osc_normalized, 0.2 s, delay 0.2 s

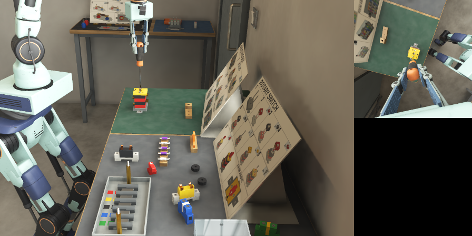R 383 243 265, -2 2 -100, -66 -75 -1, 31. Base. Camera 956 -1118 681, -25 86 -45, 96 30 2

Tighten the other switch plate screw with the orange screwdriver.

[0.006, 0.001, 0.000, 0.003, -0.003, -0.704, 0.68, 0.000, 0.000, 0.000]
